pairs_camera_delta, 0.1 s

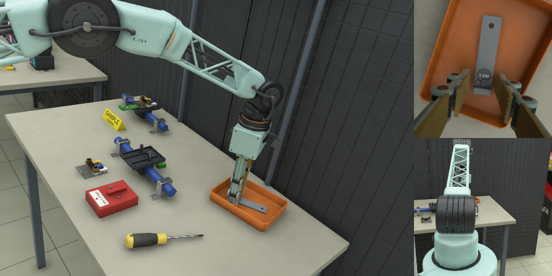R 91 170 1041, -16 87 47, -39 38 -84, 44. Base. Camera 651, 16 -87 -47

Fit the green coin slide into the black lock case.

position x=+0 y=-3 z=-1 | base forward=+0 left=+0 turn_left=+0.0
